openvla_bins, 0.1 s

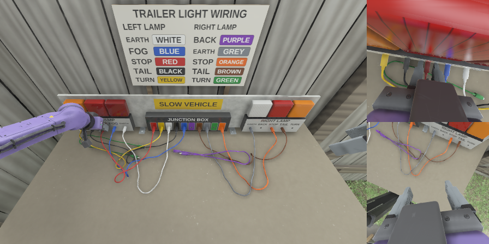R 409 48 402, -21 41 89, 84 -39 38, 80. L -378 29 752, 1 23 97, 100 0 -1, 23. Base. Head 0 46. Camera 626, 0 -69 -72

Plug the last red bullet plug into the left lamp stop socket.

128 128 128 128 128 128 217 128 128 128 128 128 128 64 128 128 128 128 128
